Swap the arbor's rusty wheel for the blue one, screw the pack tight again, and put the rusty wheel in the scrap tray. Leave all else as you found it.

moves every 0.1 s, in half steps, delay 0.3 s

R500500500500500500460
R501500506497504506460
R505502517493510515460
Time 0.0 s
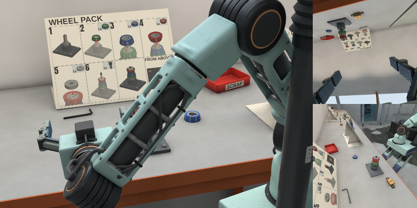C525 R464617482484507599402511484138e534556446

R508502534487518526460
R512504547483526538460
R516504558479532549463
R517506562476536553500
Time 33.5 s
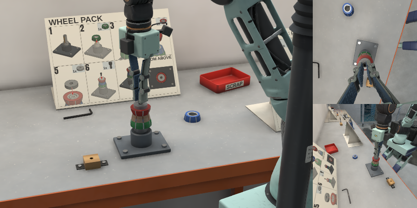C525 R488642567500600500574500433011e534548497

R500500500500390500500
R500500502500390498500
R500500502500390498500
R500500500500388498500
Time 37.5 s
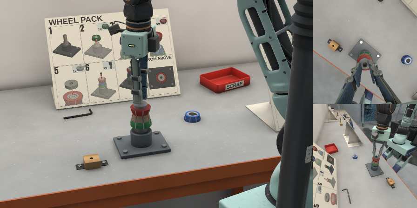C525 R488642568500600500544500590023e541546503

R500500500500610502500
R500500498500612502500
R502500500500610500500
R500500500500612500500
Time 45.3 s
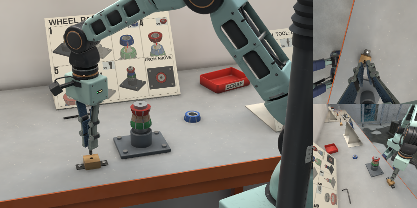C525 R456664543500600500425500567011e525556504

R500510500
R500512500
R500512500
R500512500
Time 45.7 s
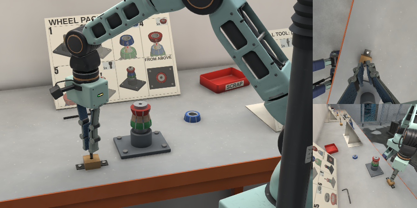C525 R456666543500600500425500567011e524556505

R500510500
R500510500
R502510500
R502512500
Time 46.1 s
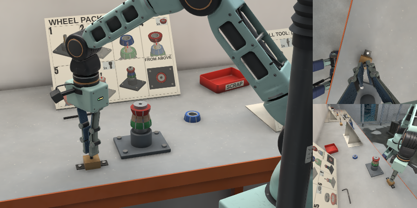C525 R456668543500600500425500567011e524557505

R500510500
hold
R500500500
hold
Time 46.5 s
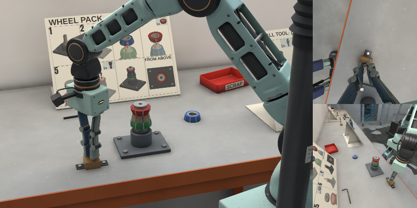C525 R456671543500600500425500567011e523558505

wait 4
R498500500500500500514
R498500502500500500513
hold
hold
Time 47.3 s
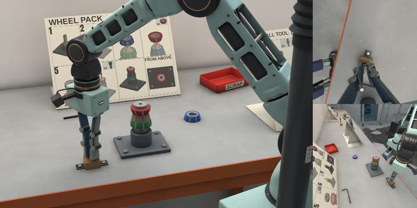C525 R456671543500600500425500567011e523558505

R500498500500500500540
R502486500500504500540
R502470500500514502540
R504454501497536504540
R506450501495558505529
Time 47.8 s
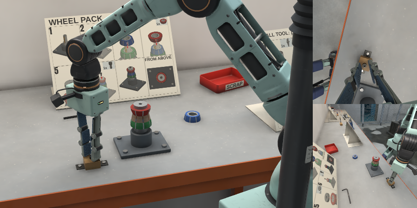C525 R456671543500600500425500567024e523558506

R509444506494572509500
R517442509494578511500
R522442514496580511500
R525446517498580512500
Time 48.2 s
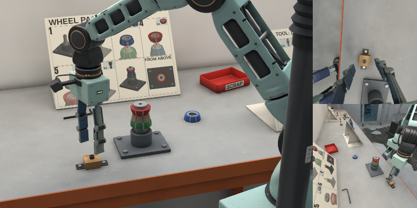C525 R456662544497600499445499584070e527554503

R531450520500580510500
R537452523502580511500
R538458523504578511500
R542464526504578509500
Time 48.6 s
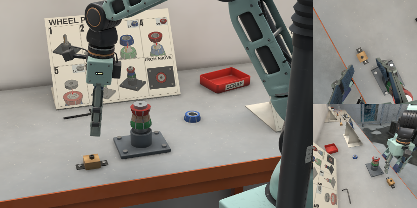C525 R461650546487599501503500600071e536547498

R544470528506578509500
R547474531509578508500
R552478530509578506500
R550486529509576504500
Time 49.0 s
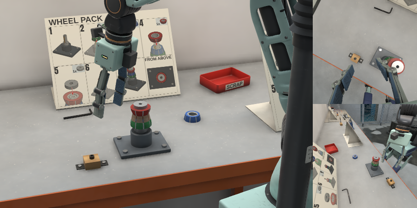C525 R470640551483598513559500580071e547542492

R544496528508570503500e499500486
R540504526508564501500
R529510518506548499500
R517512509504530499500
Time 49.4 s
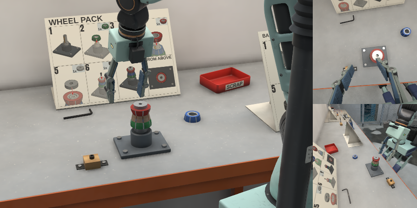C525 R480635558490596528594500534071e554540489

R506508503502514500500
R502504500502504500500
hold
hold
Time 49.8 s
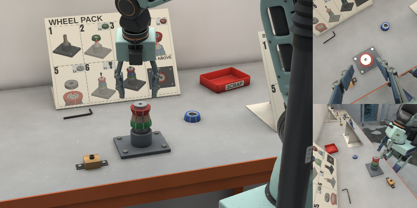C525 R487637562501594533600500497071e551541487

R501516506
R502532513
R501542514
R501544514
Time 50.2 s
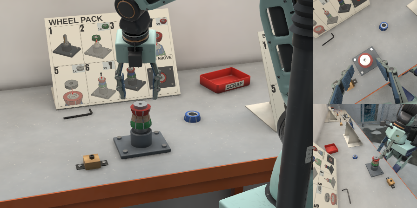C525 R487638562502594534600500496071e550541487

R501540514
R502528511500500500500
R501514504
hold
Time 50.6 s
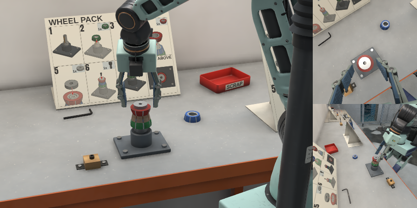C525 R488646565502594534600500495071e545542488

hold
R500500500500500500460
R500500500500500500460
R500500500500500500460
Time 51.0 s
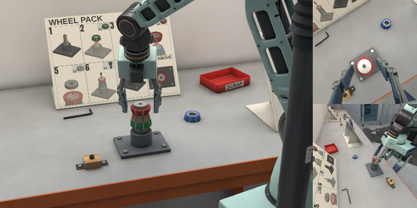C525 R488650567502594534600500495072e543543489

R500500500500500500460
R500500500500500500460
R500500500500500500490
R500500500500500500490
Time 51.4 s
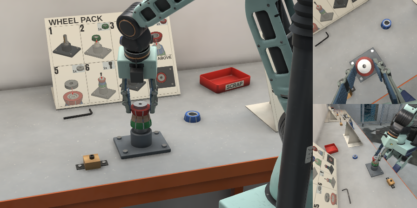C525 R488650567502594534600500495051e543543489

R500500500500500500490
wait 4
R500488500
R500474500
R500462500
R496456501
R481464515
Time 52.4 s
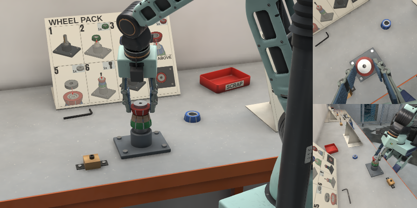C525 R488648567502594534600500495051e543543489

R464478528
R450500538
R445516543
R443530545
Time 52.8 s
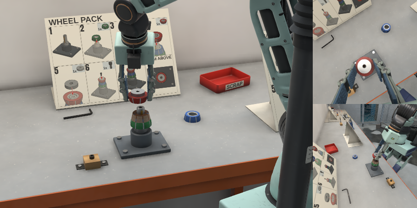C525 R485641569502594534600500495051e545542489

R448538539
R455546537
R457552533
R464560528
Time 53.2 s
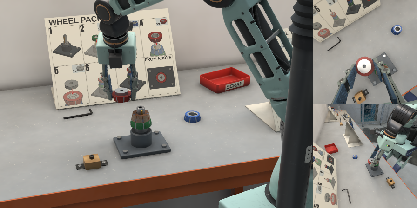C525 R473645578503594533600499495051e531549494

R470564521
R479566514
R486566512
R493558507
